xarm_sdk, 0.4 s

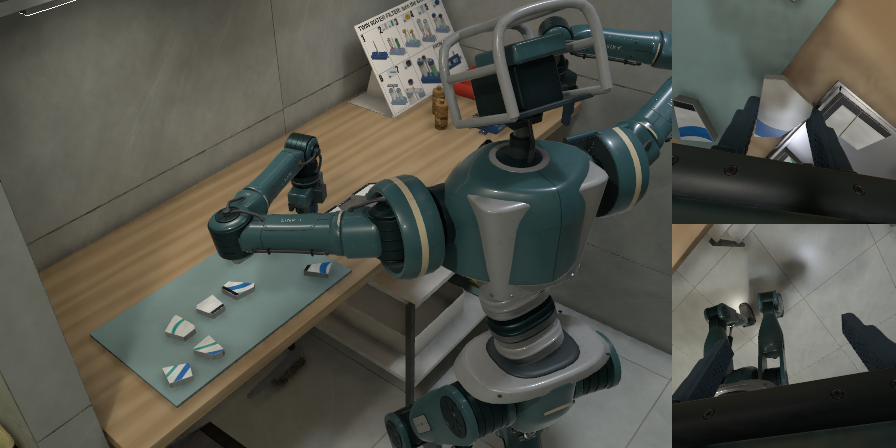R 293 -253 265, 0 0 -100, 0 -100 0, 110. L 447 262 58, 0 0 -100, 76 -65 0, 48. Base. Camera -832 646 1033, 76 -27 -59, -37 -93 -6
right.set_servo_cartesian([292.5, -252.6, 265.0, 180.0, 0.0, 0.0])
right.set_gripper_position(850)
left.set_servo_cartesian([446.7, 262.3, 58.3, -179.8, 0.0, 49.8])
left.set_gripper_position(371)
base.move(0.0, 0.0, 0.0)

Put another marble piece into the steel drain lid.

right.set_servo_cartesian([292.5, -252.6, 264.9, 180.0, 0.0, 0.0])
left.set_servo_cartesian([468.5, 168.6, 49.8, -180.1, 0.0, 52.2])
left.set_gripper_position(324)
base.move(-0.1, 0.0, 0.0)
